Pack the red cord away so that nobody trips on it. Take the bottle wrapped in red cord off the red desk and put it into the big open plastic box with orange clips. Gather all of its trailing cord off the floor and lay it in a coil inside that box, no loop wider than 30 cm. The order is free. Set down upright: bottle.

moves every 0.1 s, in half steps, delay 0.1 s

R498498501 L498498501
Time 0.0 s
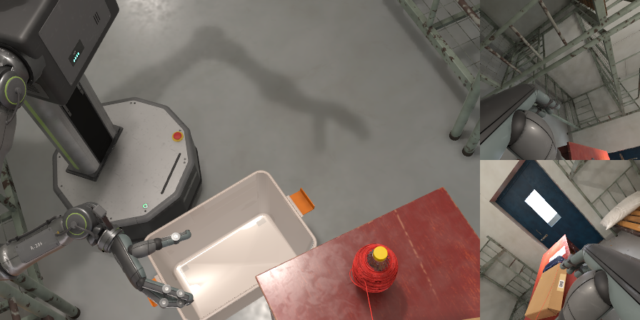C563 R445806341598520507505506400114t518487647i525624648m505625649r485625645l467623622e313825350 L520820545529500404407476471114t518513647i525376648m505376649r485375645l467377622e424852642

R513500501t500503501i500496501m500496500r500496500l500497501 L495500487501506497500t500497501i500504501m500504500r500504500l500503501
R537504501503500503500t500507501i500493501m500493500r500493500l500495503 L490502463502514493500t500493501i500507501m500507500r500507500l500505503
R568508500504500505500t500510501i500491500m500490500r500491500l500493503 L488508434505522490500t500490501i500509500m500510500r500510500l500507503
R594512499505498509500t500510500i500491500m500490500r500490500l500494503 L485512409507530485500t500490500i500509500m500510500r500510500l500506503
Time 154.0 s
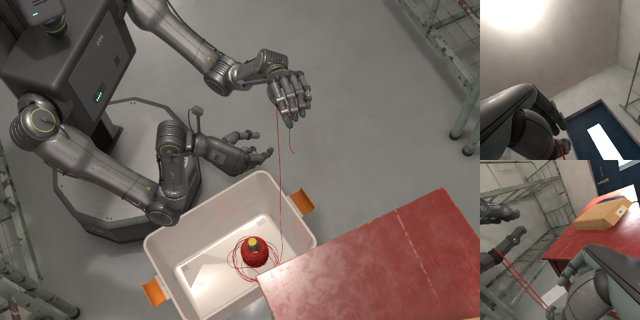C563 R485846435567553552561501421023t518528648i518584649m508552589r488548579l474546571e410899417 L503812432525512404495599511013t518460648i525429649m505428649r485428645l467425630e452895525

hold
hold
hold
hold
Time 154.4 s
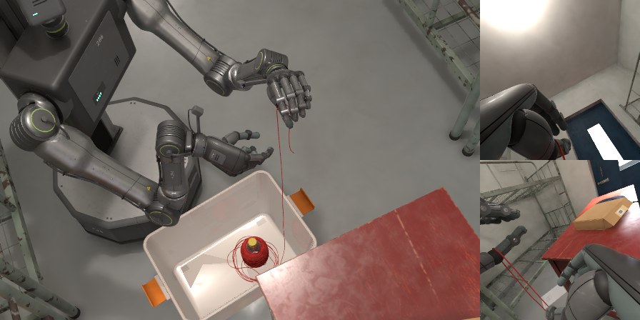C563 R485846435567553553561501421023t518528648i518584649m508552589r488548579l474546571e409900417 L503812432525512404495599511013t518460648i525429649m505428649r485428645l467425630e452895525

hold
R519498516t500501500i500498500
R539498530t500504500i500496500
R557498543i500496500
R558500547t500504500i500495500
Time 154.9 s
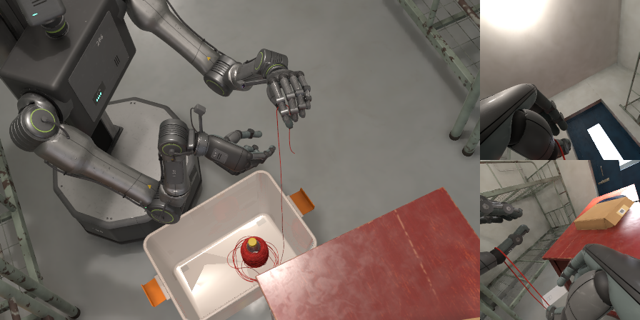C563 R487846436567552553561501421020t518529648i518583649m508552589r488548579l474546571e411899420 L503812432525512404496599511013t518460648i525429649m505428649r485428645l467425630e452895525

R541500534t500503500i500495500
R522498519t500503500i500495500
Rt499503500i500495500
Rt499504500i500495500
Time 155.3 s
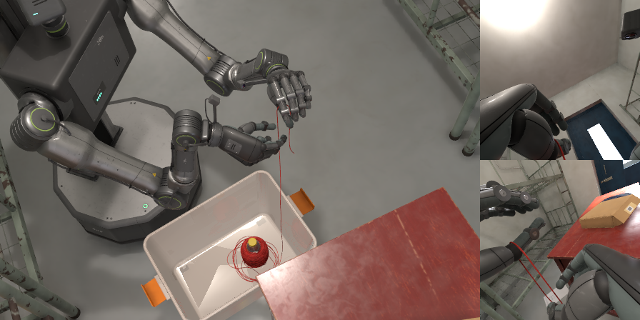C563 R495847442567553553562501421013t519534648i518577649m508552589r488548579l474546571e414899430 L503812433525512404495599511013t518460648i525429649m505428649r485428645l467425630e452895525

Ri500495500
Rt500504500i500495500
Rt500504500i501495500
Rt500504500i501495500
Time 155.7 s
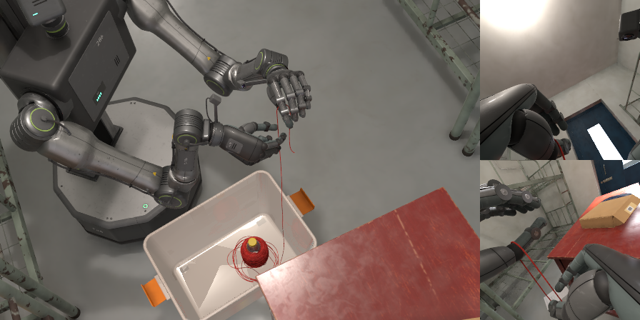C563 R495847442567553553561501421006t518538648i519570649m508552589r488548579l474546571e414899430 L503812432525512404495599511013t518460648i525429649m505428649r485428645l467425630e452895525

Rt500504500i501495500
Rt500504500i500495500
Rt500504500i500495500
Rt500504500
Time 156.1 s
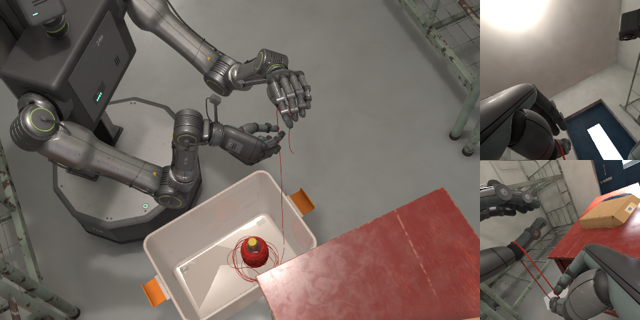C563 R495847442567553552561501421000t518543648i520564650m508552589r488548579l474546571e414899430 L503812432525512404495599511013t518460648i525429649m505428649r485428645l467425630e452895525

Rt500504500
Rt500505500i501496499
Rt500505500i501495499
Rt500506500
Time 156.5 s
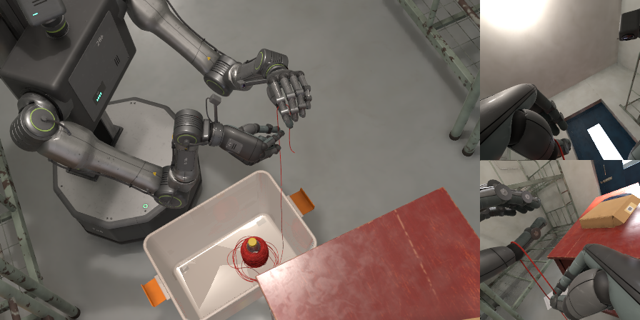C563 R495847442567553552561501421000t518547648i520562650m508552589r488548579l474546571e414899430 L503812432525512404495599511013t518460648i525429649m505428649r485428645l467425630e452895525

Rt500507500
Rt500509497i501493498m500500499r500500499
Rt502521491i503480492m500500497r500500497l501501497
Rt504532484i506468484m500500496r500500496
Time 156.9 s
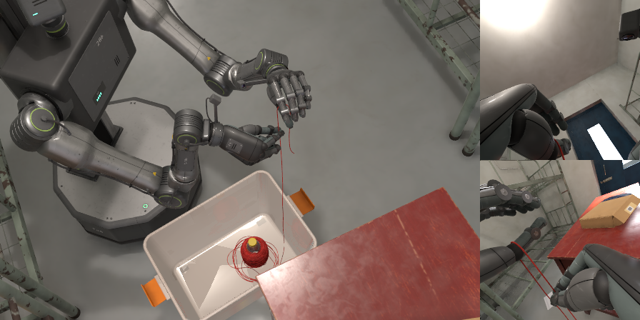C563 R495847442567553553561501421000t518549649i520562650m508552589r488548579l474546571e414899430 L503812432525512404495599511013t518460648i525429649m505428649r485428645l467425630e452895525

Rt504535483i504465481m500500496r500500496l501501497
Ri502466482m500500496r500500496l501501497
Rt507533484m500500496
Rm500500496r500500497l500500497
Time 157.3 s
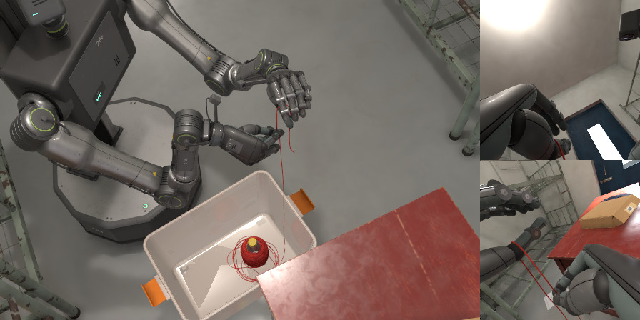C563 R495847442567553552561501421000t514552648i521561649m508552583r488548574l475548567e414899430 L503812432525512404495599511013t518460648i525429649m505428649r485428645l467425630e452895525

Rm500500496r500501497l500500497
Rm500500496r500501497
Rm500500497r500501497l500501497
Rm500501497
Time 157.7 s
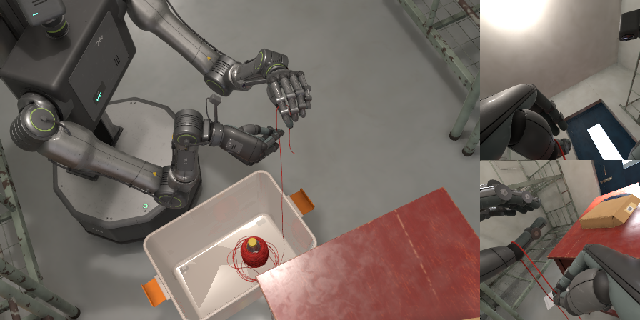C563 R495847442567553552561501421000t514552648i520561649m508552578r489548570l475548563e414899430 L503812432525512404495599511013t518460648i525429649m505428649r485428645l467425630e452895525

Rr499501498
Rm500501499r499502499l500501499
hold
Rr500502499
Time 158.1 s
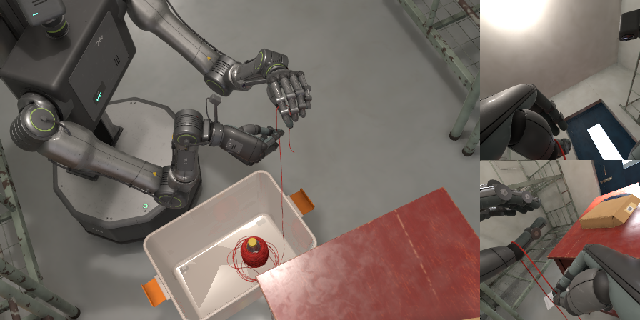C563 R495847442567553552561501421000t514552648i520561649m508553575r488550567l474549561e414899430 L503812432525512404495599511013t518460648i525429649m505428649r485428645l467425630e452895525

hold
hold
hold
hold
